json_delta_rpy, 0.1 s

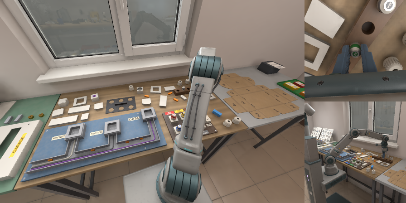R 544 -382 52, 0 0 -100, 85 53 0, 19. Base. Camera 1 124 550, 68 -22 -70, -31 -95 0

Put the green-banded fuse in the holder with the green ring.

{"arm": {"position": {"x": 0.1, "y": -0.3, "z": 5.2}, "grip": 0.00}}
